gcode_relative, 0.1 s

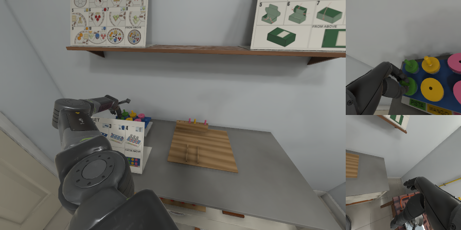R 350 -233 588, 0 0 -100, 100 0 0, 96, tips 15 -12 123, 21 106 124, 4 106 125, -13 107 122, -28 104 102. L 188 890 128, 1 4 -100, -25 -97 -4, 5, tips 14 -37 125, 25 -56 126, 6 -57 125, -10 -41 64, -21 -39 58. Base. Head 50 35. Camera 45 70 661, 52 63 -58, 77 -64 0

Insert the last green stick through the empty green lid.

T2 G91 G1 X0.0 Y0.0 Z0.0 A0.0 B0.0 C0.0 S8.0
T2 M100 (thumb) -0.2 2.2 0.2
T2 M100 (index) 0.2 -1.9 0.2
T2 M100 (middle) 0.0 -1.7 0.2
